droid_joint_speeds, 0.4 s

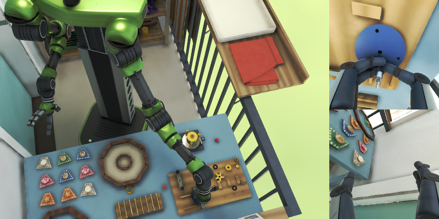R joints -10 -45 138 7 -49 12, 392 -169 153, 99 7 -15, 16 -26 95, 126, tips 0 -75 146, 12 74 147, -12 74 147. L joints 54 35 57 19 -59 158, 488 711 24, 1 -12 -99, 82 56 -6, 0, tips 0 6 129, 12 -6 130, -12 -6 130. Torso joints 683. Base. Camera 851 584 1674, -44 -9 -89, -27 96 3

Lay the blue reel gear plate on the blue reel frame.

[0.00, 0.00, 0.00, 0.00, 0.00, 0.00, 0.00, 0.000, 0.000, 0.000, 0.000, 0.000, 0.000, 0.000, 0.000, 0.000, 0.00, -0.02, 0.17, -0.03, -0.14, 0.05, 1.00, 0.000, 0.000, 0.000, 0.000, 0.000, 0.000, 0.000, 0.000, 0.000, 0.000, 0.000, 0.000, 0.000]
